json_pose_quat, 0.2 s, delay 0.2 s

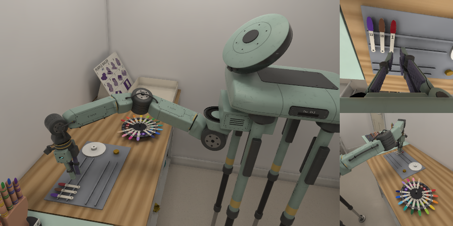R 805 191 78, -14 -1 -99, 8 -100 0, 17. Base. Camera 358 928 853, 7 -86 -50, -99 -12 7
{"arm": {"position": [0.805, 0.191, 0.078], "rotation": [0.004, 0.997, 0.041, -0.072], "gripper": 0.017}, "base": [0.000, 0.000, 0.000]}

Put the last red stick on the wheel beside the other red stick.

{"arm": {"position": [0.815, 0.206, 0.044], "rotation": [-0.002, 0.998, -0.011, -0.066]}}
